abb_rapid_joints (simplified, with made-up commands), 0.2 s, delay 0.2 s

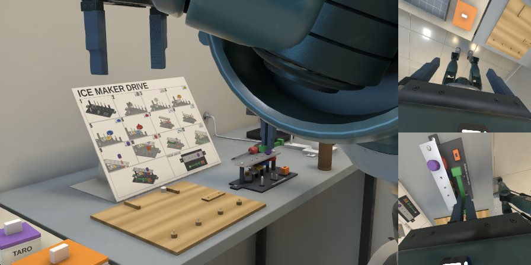R joints 86 88 -100 98 -92 76 -69, 372 -503 964, 1 1 -100, -98 19 -1, 7. L joints 112 29 -84 112 -65 98 -94, 346 65 1199, 0 0 -100, 0 -100 0, 110. Torso joints 474. Base. Camera -16 507 1226, 50 -84 -21, -86 -51 -1
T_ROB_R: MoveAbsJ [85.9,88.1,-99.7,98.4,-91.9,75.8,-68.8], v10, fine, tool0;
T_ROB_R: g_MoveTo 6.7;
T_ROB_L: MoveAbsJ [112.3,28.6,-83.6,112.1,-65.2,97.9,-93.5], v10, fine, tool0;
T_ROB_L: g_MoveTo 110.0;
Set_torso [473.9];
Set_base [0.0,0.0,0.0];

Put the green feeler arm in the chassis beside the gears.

T_ROB_R: MoveAbsJ [79.7,84.7,-102.8,94.5,-92.8,66.9,-69.6], v150, fine, tool0;
T_ROB_R: g_MoveTo 0.0;
Set_base [0.1,0.0,0.0];
